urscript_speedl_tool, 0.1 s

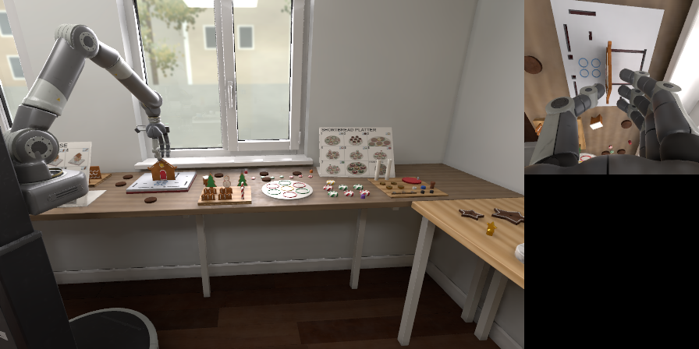R -539 340 1348, -1 100 9, -7 -9 99, 22, tips 0 -24 176, 30 21 178, 0 22 178, -30 22 178. Base. Camera 505, 0 32 95, 100 1 0

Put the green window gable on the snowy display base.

speedl(in_tool([0.050, 0.035, -0.170, -0.01, 0.01, -0.13]), a=5)
rq_move(215)
set_thumb([0.000, 0.000, 0.000])
set_index([0.000, 0.000, 0.000])
set_middle([0.000, 0.000, 0.000])
set_ring([0.000, 0.000, 0.000])
set_base([0.000, 0.000, 0.00])
